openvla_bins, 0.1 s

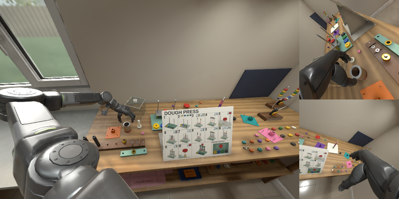R 517 -34 288, 1 80 59, 42 -54 73, 96, tips 15 -12 123, 21 106 124, 4 106 125, -13 107 122, -28 104 102. L -162 150 708, 1 80 60, -99 7 -8, 63, tips 15 -8 125, 24 -86 125, 6 -86 125, -10 -40 66, -22 -40 59. Base. Head 40 36. Camera 643, 0 -80 -59

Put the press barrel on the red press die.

128 128 128 128 128 128 255 128 128 128 128 128 128 128 128 128 128 128 128 128 128 128 128 128 128 128 128 128 169 128 128 128 128 128 128 128 128 128 128 128 128 128 128 128 128 128 128 128 128
